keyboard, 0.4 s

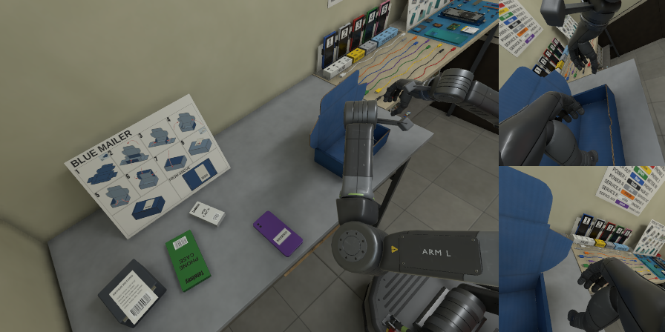R 393 646 749, -27 95 18, -6 -20 98, 45, tips 15 17 124, 21 77 125, 4 77 125, -12 77 121, -28 79 109. L 260 636 607, 4 100 8, -39 9 -92, 64, tips 15 -7 124, 21 -86 125, 4 -86 125, -12 -86 122, -28 -89 109. Base. Camera 1575, -11 76 64, 99 14 0

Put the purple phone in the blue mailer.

R> x1 L> z32 thumb 0 19 -1 index 3 -17 0 middle 2 -20 0 ring 2 46 -49 little 7 51 -32
